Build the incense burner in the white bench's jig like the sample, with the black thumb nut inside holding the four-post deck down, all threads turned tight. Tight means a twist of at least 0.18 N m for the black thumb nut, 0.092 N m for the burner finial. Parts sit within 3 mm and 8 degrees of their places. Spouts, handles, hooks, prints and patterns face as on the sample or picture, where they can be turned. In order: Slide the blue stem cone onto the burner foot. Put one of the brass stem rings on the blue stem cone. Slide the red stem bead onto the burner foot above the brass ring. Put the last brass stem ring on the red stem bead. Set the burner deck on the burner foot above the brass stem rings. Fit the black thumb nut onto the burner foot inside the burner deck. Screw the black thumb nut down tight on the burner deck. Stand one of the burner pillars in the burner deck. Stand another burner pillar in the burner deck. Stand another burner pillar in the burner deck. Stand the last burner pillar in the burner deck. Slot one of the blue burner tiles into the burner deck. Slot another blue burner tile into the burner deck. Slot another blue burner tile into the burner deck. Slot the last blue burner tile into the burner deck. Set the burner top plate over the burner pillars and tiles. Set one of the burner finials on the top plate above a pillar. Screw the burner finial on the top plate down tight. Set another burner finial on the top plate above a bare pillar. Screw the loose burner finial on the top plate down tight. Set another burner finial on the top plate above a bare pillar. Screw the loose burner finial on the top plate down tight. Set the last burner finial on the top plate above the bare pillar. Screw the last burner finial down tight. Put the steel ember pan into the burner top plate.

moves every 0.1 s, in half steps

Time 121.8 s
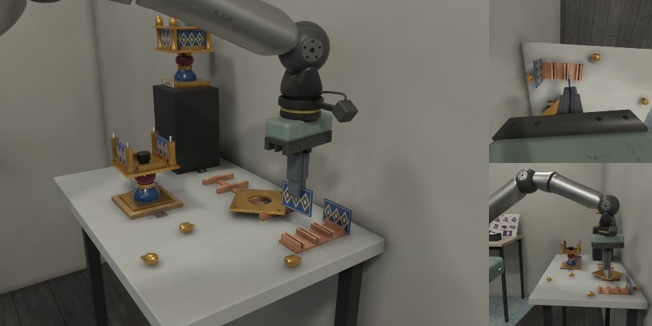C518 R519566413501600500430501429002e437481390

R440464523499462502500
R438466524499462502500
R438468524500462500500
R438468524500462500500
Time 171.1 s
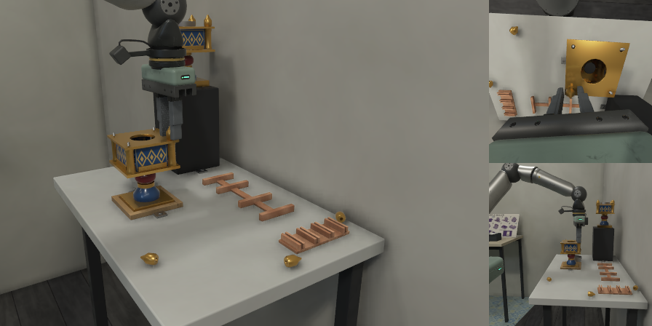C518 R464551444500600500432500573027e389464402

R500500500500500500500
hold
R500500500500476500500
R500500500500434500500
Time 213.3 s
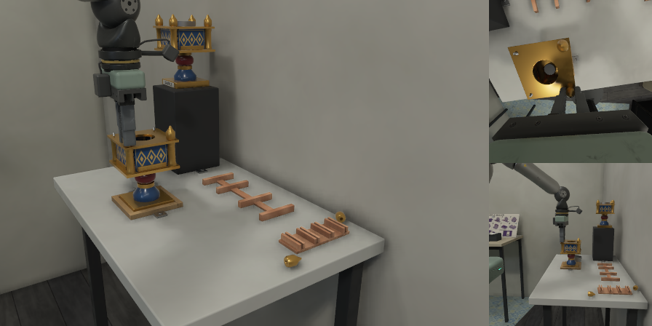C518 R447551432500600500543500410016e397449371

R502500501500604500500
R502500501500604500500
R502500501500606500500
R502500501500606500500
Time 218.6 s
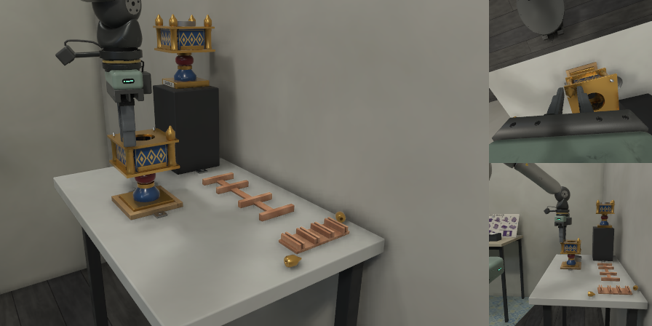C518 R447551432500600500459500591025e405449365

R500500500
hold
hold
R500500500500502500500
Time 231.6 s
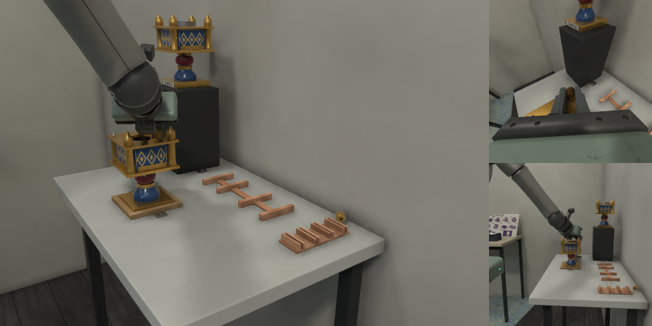C518 R452549462492550587600500509017e428457353

R500502500500500500508
hold
hold
R500500500490500500500
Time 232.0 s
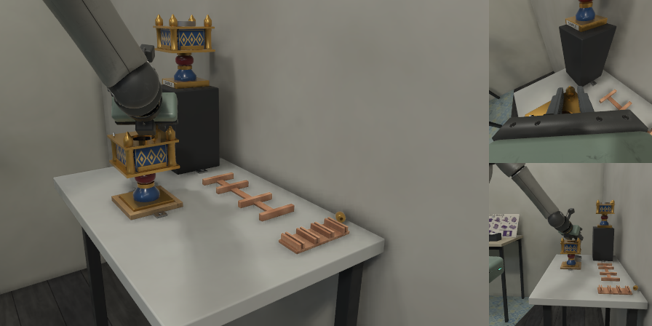C518 R452550462492550587600500509027e428457353

R500500500477500499500
R497500500468500497500
R499500502467500496500
R500502500467500496500
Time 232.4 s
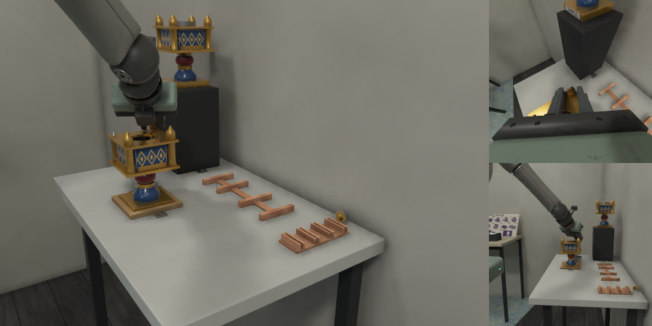C518 R452550462493566575600500509025e419453359

R500502500466500498500
R500500500464500496500
R500502500464500496500
R501502498464500496500
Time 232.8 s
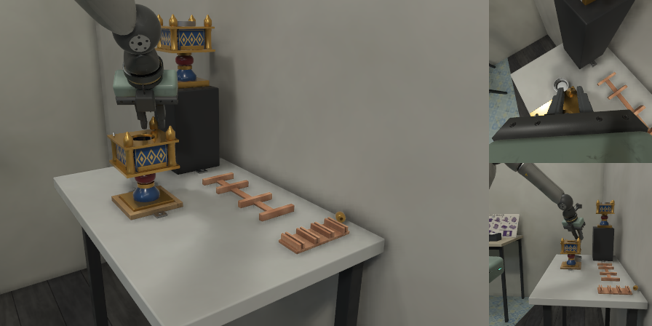C518 R452550462494583555600500510025e411452368

R501502498466502498500
R501502498466502498500
R501502498464500496500
R501502498465500495500
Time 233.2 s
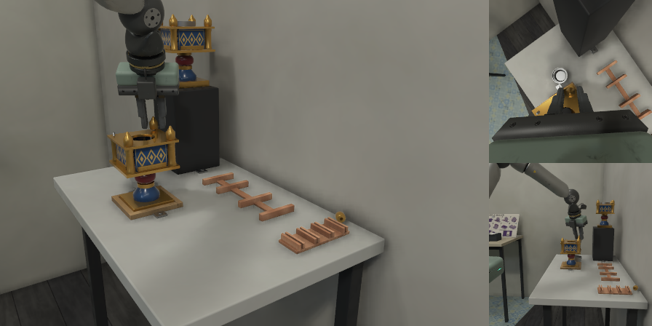C518 R452550461497595531600501509025e407454377

R498502499467500496500
R498502499466500498500
R501502498464500496500
R500500500473476496500
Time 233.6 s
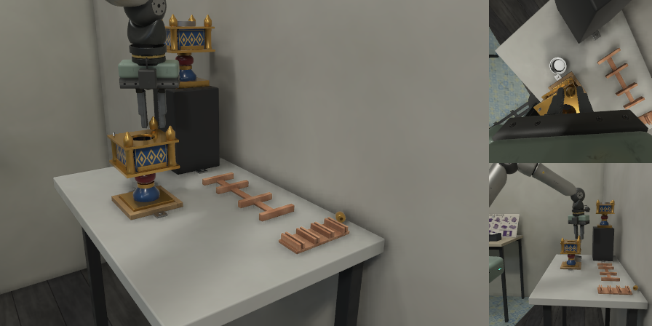C518 R452550461499600505600500509025e407459387

R500500500490434497500
R501500498498404499500
R501500498500396500500
R499500502500396500500
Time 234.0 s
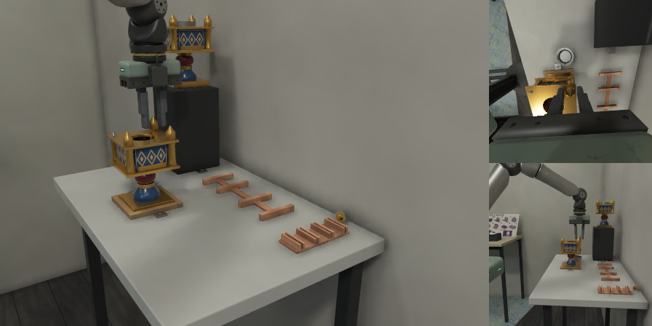C518 R453550461500600500575500566025e411460387

R500500500500394500500
R500500500500394500500
R500500500500396500500
R500500500500396500500
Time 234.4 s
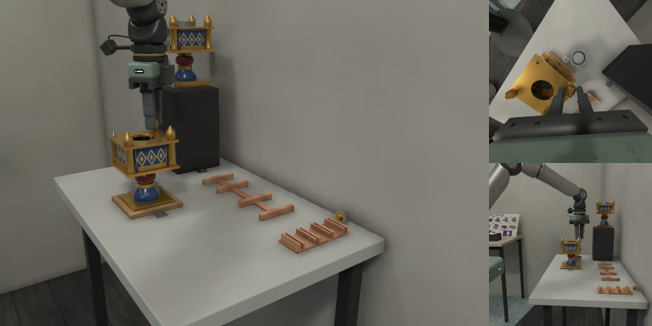C518 R453550461500600500505500600025e415461384

R500500500500394500500
R500500500500394500500e516504490
R500500500500394500500
R499500502500418500500
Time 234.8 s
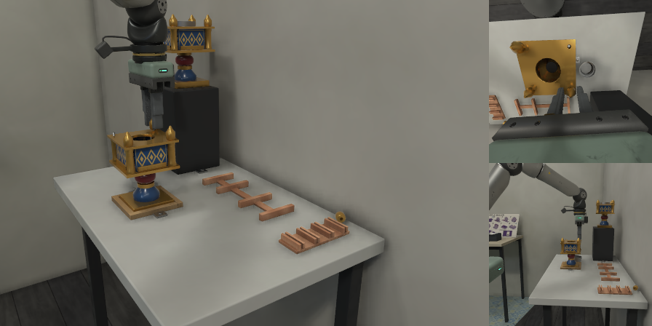C518 R452550461500600500432500573025e419462382

R500500500502462501500
hold
R500500500500500500500
hold
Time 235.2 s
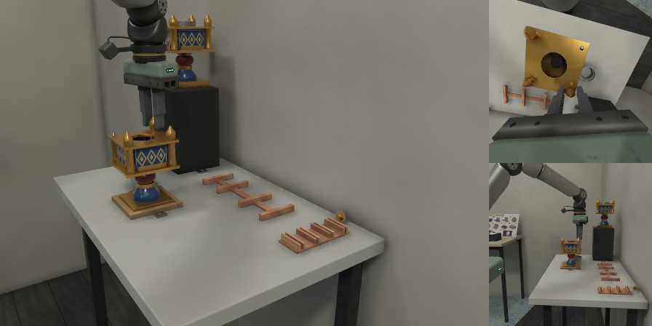C518 R452550461500600500420500560025e421462381

R500500500500500500476
hold
hold
hold
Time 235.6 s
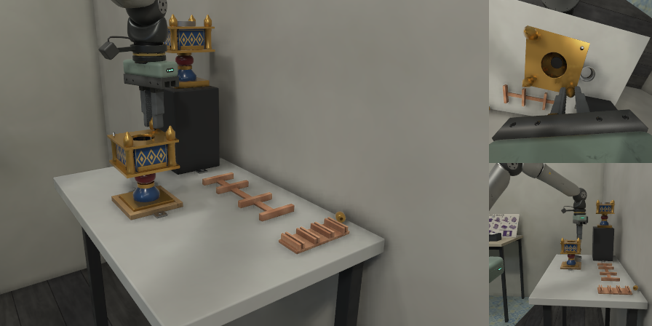C518 R452550461500600500420500560017e421462381

R500500500500524500500
R500502500500566500500
R500502500500594500500
R500502500500602500500
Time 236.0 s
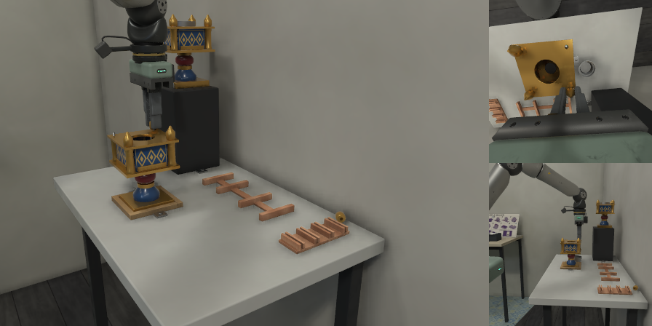C518 R452550461500600500452500588017e418461383

R500502500500604500500
R500502500500604500500
R500502500500604500500
R500502500500604500500
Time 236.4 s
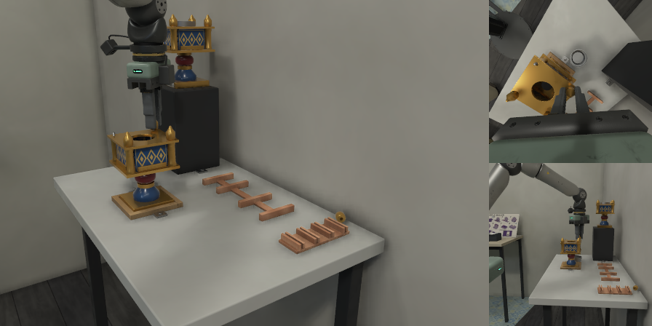C518 R452550461500600500528500596017e414461385

R500502500500604500500
R500502500500604500500
R500502500500604500500
R500502500500604500500
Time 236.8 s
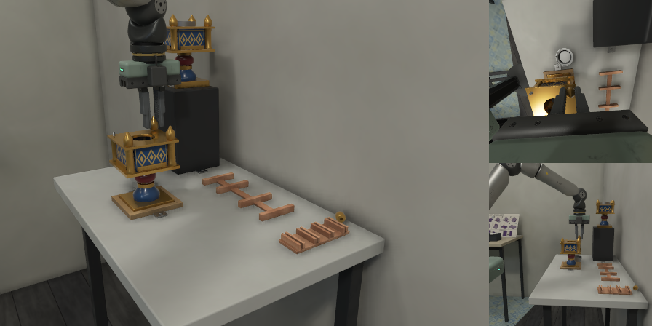C518 R452550461500600500588500547017e410460388

R500502500500602500500
R500502500500602500500e476500517
R500502500500604500500
R500502500500604500500
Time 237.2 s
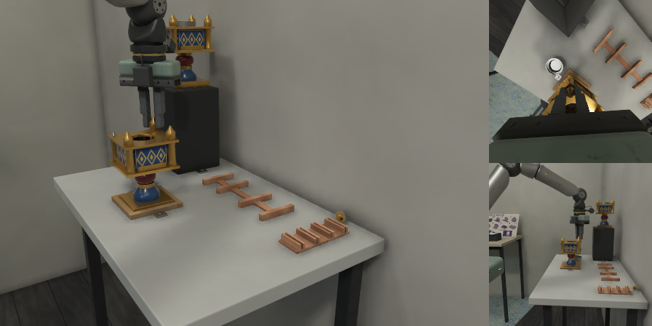C518 R452550461500600500596500471017e405460391

R500502500500604500500
R500502500500604500500
R500502500500604500500
R500502500500604500500
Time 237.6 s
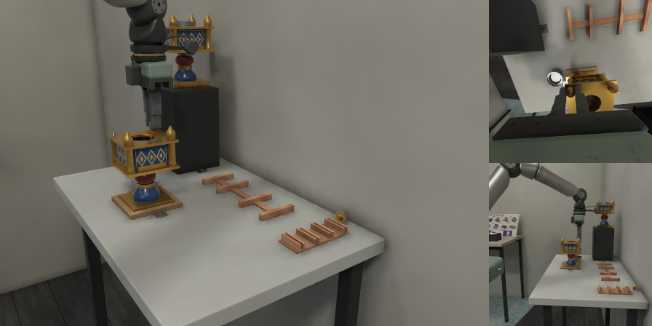C518 R452550461500600500547500412017e401461394

R500502500500602500500
R500502500500602500500
R500502500500604500500
R500502500500604500500
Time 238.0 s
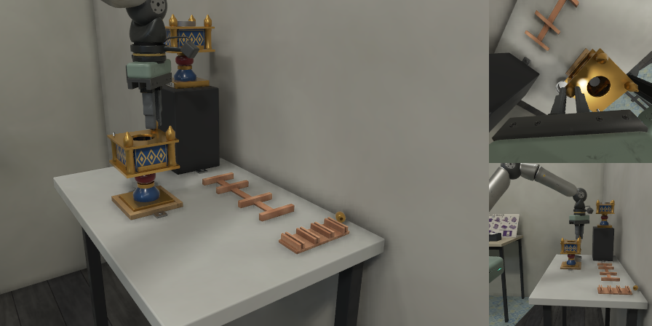C518 R452550461500600500471500404017e397461396

R500502500500604500500e475508518
R500502500500604500500
R500502500500604500500
R500502500500604500500
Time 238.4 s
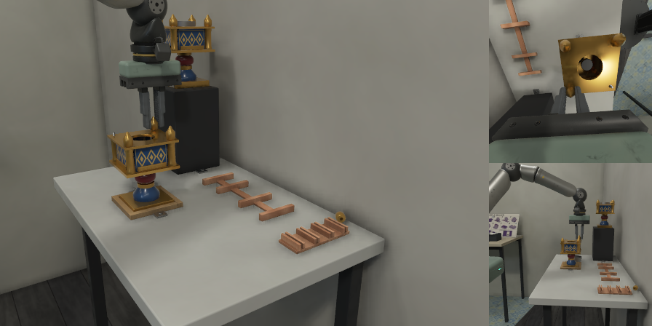C518 R452551461500600500412500453017e392463400

R500502500500604500500
R500502500500604500500
R500502500500602500500
R500502500500602500500
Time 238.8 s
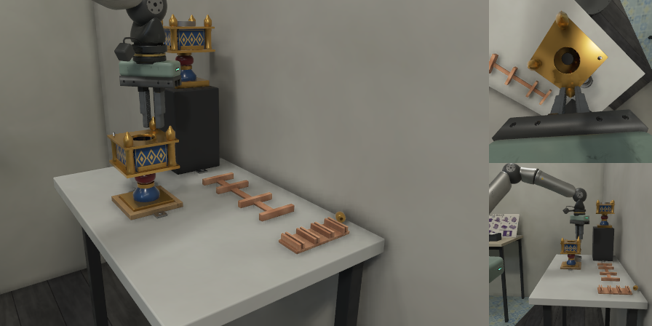C518 R452551461500600501404500529017e387465404

R500502500500580500500
R500502500500540500500
hold
hold
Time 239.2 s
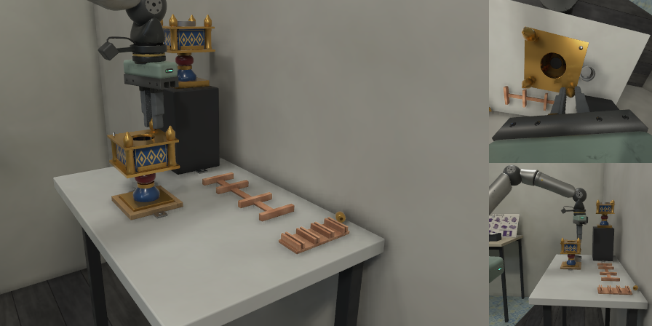C518 R452551461500600501422500562017e385467406

R500502500500498500510
R500502500500500500509
hold
hold
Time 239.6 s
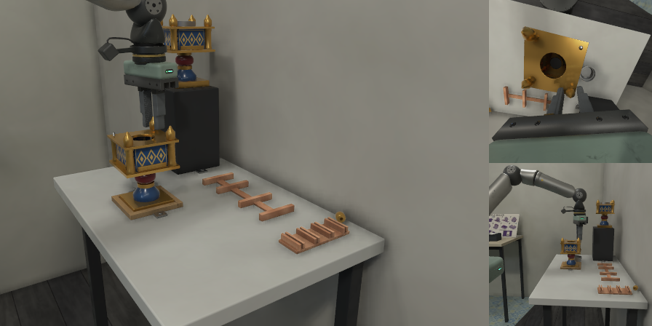C518 R452551461500600501422500562026e385467406

R500500500500492500500
R500500500500456500500
R500500500500416500500
R500500500500400500500
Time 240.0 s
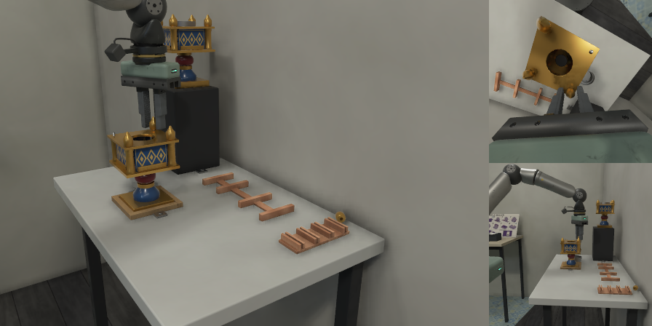C518 R452551461500600500406500533026e387465404

R500500500500398500500e517492486
R500500500500396500500
R500498500500396500500
R500498500500396500500
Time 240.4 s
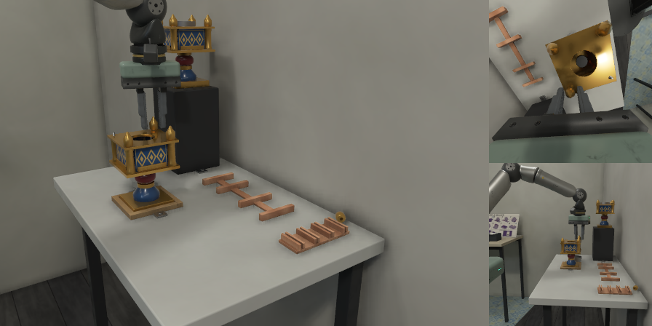C518 R452551461500600500410500457026e392463400

R500500500500396500500
R502500501500396500500
R500500500500396500500
R500500500500396500500
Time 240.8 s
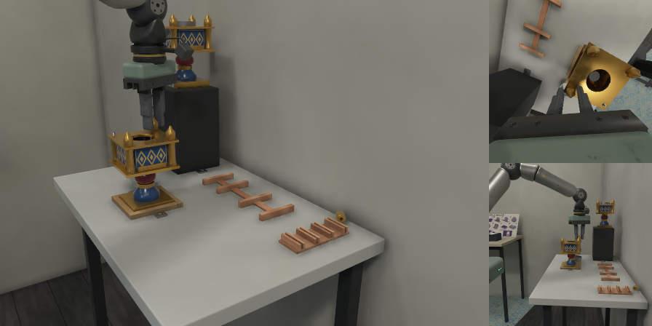C518 R453551461500600500467500406026e396462397

R500500500500398500500
R500500500500398500500
R500500500500396500500
R500500500500396500500
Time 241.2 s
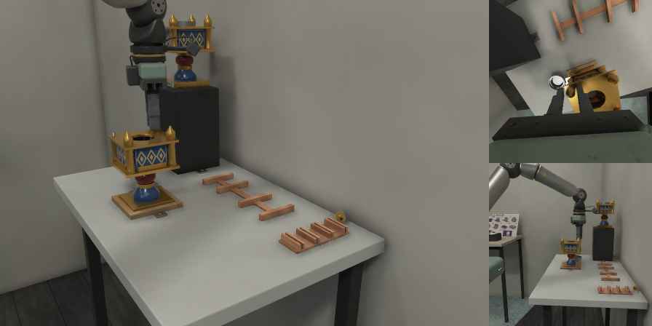C518 R452551461500600500543500410026e401461393

R500500500500396500500
R500500500500396500500
R500500500500396500500e514498493
R500500500500396500500
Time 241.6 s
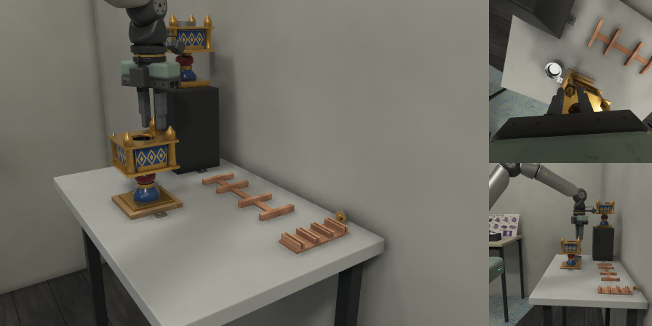C518 R453551461500600500594500467026e405460391

R500500500500396500500
R500500500500398500500
R500500500500398500500
R500500500500396500500
